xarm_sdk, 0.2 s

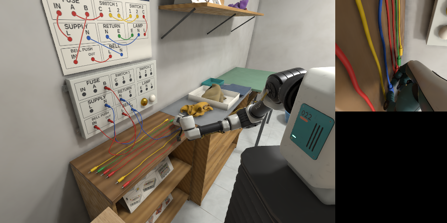R 280 -630 803, -48 -60 -64, 76 -64 4, 3, tips 17 33 106, 18 57 108, 6 43 74, -10 40 66, -21 39 59. Base. Camera 423 307 1404, -4 -88 -47, -100 4 0
arm.set_servo_cartesian([280.4, -629.8, 802.8, 176.8, 49.8, 47.4])
arm.set_gripper_position(23)
arm.move_thumb(17.0, 32.7, 106.2)
arm.move_index(18.5, 57.2, 107.8)
arm.move_middle(6.4, 43.5, 73.7)
arm.move_ring(-9.7, 40.3, 65.6)
arm.move_little(-21.2, 38.8, 59.3)
base.move(0.0, 0.0, 0.0)

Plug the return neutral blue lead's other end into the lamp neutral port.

arm.set_servo_cartesian([280.4, -629.6, 802.5, 176.8, 49.8, 47.4])
arm.set_gripper_position(0)
arm.move_thumb(18.0, 38.6, 104.1)
arm.move_index(19.6, 51.2, 104.9)
arm.move_middle(6.3, 43.5, 71.3)
arm.move_ring(-9.7, 40.3, 63.1)
arm.move_little(-20.6, 38.7, 57.2)
base.move(0.2, -0.1, 0.0)
